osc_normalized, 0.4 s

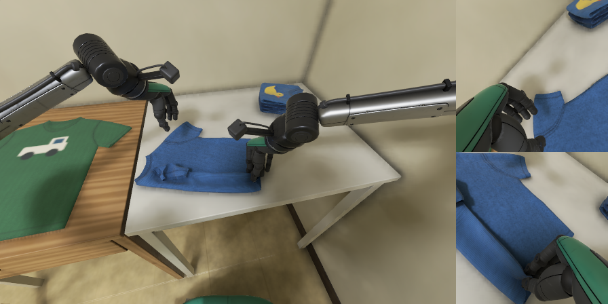R 454 -66 23, -29 8 -95, 94 22 -27, 0, tips 15 38 125, 22 50 126, 5 47 126, -12 47 122, -27 49 110. L 578 163 104, -1 -6 -100, -99 12 1, 34, tips 15 -22 124, 21 -71 125, 4 -72 126, -12 -72 122, -28 -74 109. Base. Head 0 34. Camera 186 0 405, 67 0 -74, 0 -100 0

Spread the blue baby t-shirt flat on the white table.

[0.007, 0.005, -0.003, -0.014, -0.041, 0.000, 1.00, -0.005, -0.023, 0.008, 0.002, 0.023, 0.006, -0.001, 0.020, 0.000, -0.003, 0.013, 0.000, -0.006, 0.013, 0.000, 0.002, 0.002, 0.000, 0.000, 0.000, 0.000, 0.29, 0.000, 0.000, 0.000, 0.000, 0.000, 0.000, 0.000, 0.000, 0.000, 0.000, 0.000, 0.000, 0.000, 0.000, 0.000, 0.000, 0.000, 0.000, 0.000, 0.000]
